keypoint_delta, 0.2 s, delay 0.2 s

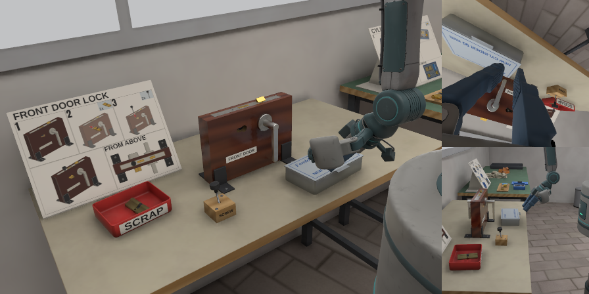R 245 489 859, -38 78 49, -70 10 -71, 22. Camera 1379, -3 44 90, 100 7 0

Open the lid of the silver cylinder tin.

R592528501496490511487481520
